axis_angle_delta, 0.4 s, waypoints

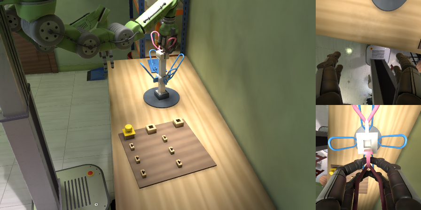R 640 34 1131, 0 2 -100, 99 13 1, 1, tips 18 -8 146, 18 9 146, -18 5 145, -18 -4 145. L 341 188 1045, 0 0 -100, 0 -100 0, 126, tips 18 74 147, 18 -74 147, -18 -74 147, -18 74 147. Base. Camera 143 -1196 1737, 28 76 -59, 94 -33 1

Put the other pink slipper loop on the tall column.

right position: 0.1 -0.1 -0.4; rotation: 0.60 -0.63 0.49 0.2; gripper: 0.1; thumb: 0.0 2.7 -1.8; index: 0.0 -3.9 -2.8; middle: 0.0 -3.7 -2.7; ring: 0.0 3.7 -2.8
left position: 0.0 0.0 0.0; rotation: 1.00 -0.03 0.02 0.1
base: 0.0 0.0 0.0
